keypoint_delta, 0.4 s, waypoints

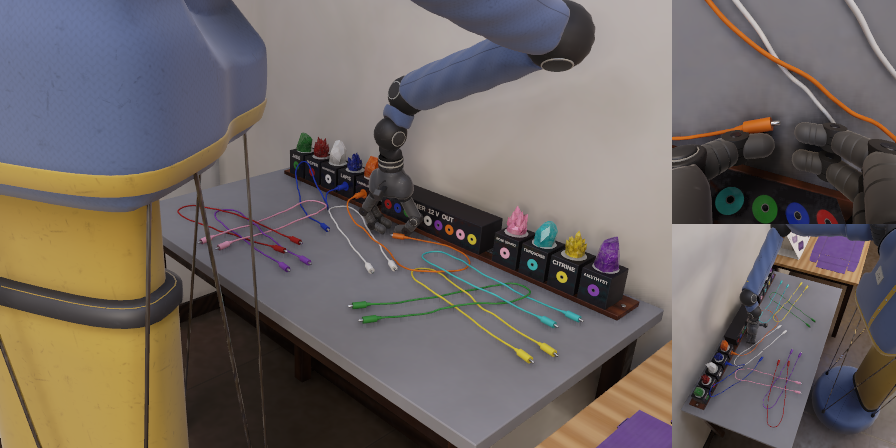R 156 715 1568, 8 99 13, -85 0 52, 18, tips 0 -21 158, 15 20 160, -15 19 160. Base. Camera 723, 1 41 91, 100 -2 0

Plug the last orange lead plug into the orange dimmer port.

R494501482495499502503499497t500500500i500501500m500500500
